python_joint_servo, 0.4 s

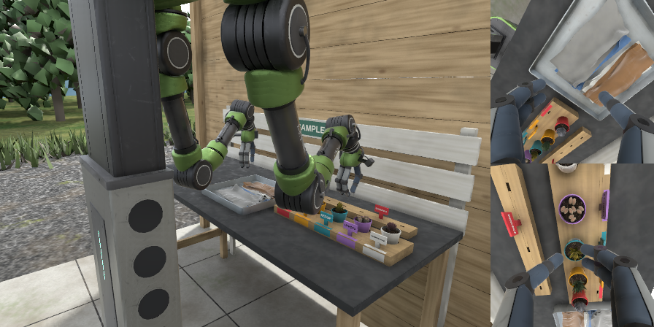R joints -22 22 93 -14 -78 -160, 619 -35 954, -1 0 -100, -100 0 1, 26, tips 0 -22 145, 12 21 147, -12 21 147. L joints 19 8 121 -10 -90 -168, 502 386 992, 0 0 -100, 82 57 0, 79, tips 0 49 145, 12 -47 147, -12 -48 147. Torso joints 654. Base. Camera -288 -658 1320, 58 78 -25, 80 -60 -1
right.servo_j([-0.378, 0.390, 1.630, -0.243, -1.368, -2.794])
right.gripper.move(0.026)
right.move_thumb(0.000, -0.022, 0.145)
right.move_index(0.012, 0.021, 0.147)
right.move_middle(-0.012, 0.021, 0.147)
left.servo_j([0.335, 0.143, 2.107, -0.168, -1.565, -2.930])
left.gripper.move(0.079)
left.move_thumb(0.000, 0.049, 0.145)
left.move_index(0.012, -0.047, 0.147)
left.move_middle(-0.012, -0.048, 0.147)
torso.move(0.654)
base.move(0.000, 0.000, 0.000)

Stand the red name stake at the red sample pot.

right.servo_j([-0.297, 0.521, 1.421, -0.198, -1.271, -2.851])
left.servo_j([0.335, 0.143, 2.108, -0.168, -1.566, -2.930])
left.move_index(0.012, -0.048, 0.147)
